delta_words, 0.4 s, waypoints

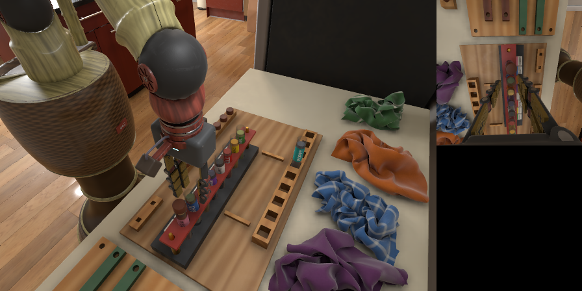R -71 425 307, -4 100 5, -87 -6 49, 42. Camera 595, -3 70 71, 100 4 0

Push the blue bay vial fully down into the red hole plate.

R left 4 down 29 away 1 tipright 1 close 27
